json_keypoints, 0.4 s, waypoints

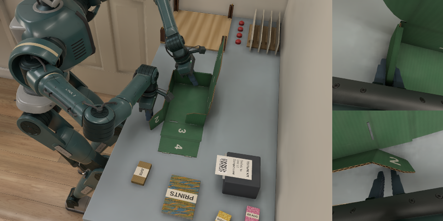R 384 -138 30, 0 0 -100, -9 -100 0, 16. L 550 88 22, 44 -3 -90, -8 -100 0, 9. Base. Camera 542 -1020 995, -7 69 -72, 99 11 0
{"right": {"points": [384.0, -138.1, 149.8, 385.8, -120.0, 29.8, 382.4, -156.0, 29.8]}, "left": {"points": [497.4, 91.7, 130.1, 549.1, 72.9, 22.4, 551.4, 102.3, 22.4]}, "base": [0.0, 0.0, 0.000]}

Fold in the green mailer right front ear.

{"right": {"points": [392.1, -145.4, 148.1, 393.1, -127.4, 28.1, 389.8, -163.4, 28.1]}, "left": {"points": [495.2, 93.5, 105.4, 550.5, 75.5, -0.4, 552.8, 103.1, -0.3]}, "base": [0.1, 0.0, 0.000]}
